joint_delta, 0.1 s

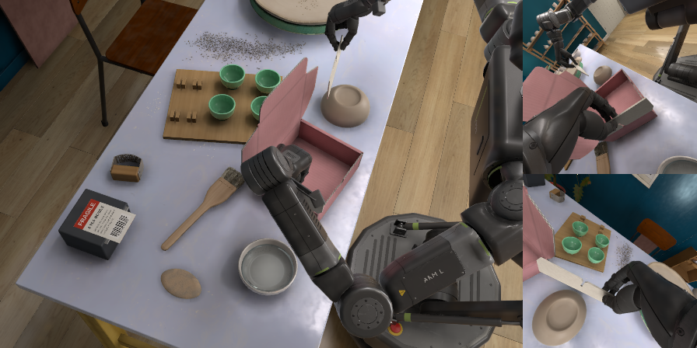R joints 107 76 -86 129 74 -74 61, 439 -277 173, -6 13 -99, 100 -6 -7, 0, tips 14 39 124, 24 52 125, 6 52 125, -10 42 56, -22 42 51. L joints 69 38 -37 93 103 -102 -60, 471 167 158, 4 -8 -100, 35 94 -6, 0, tips 15 -39 124, 24 -52 126, 6 -53 125, -10 -43 56, -22 -42 51. Torso joints 191. Base. Camera 425 784 1114, 10 -54 -83, -97 -24 4

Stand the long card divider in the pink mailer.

R528428470567465444659500t502512496i498493497m500494497r499499501l500500500 L500500500499500500499500t502484494i498509496m499507496r500500500l500500500 B500500500
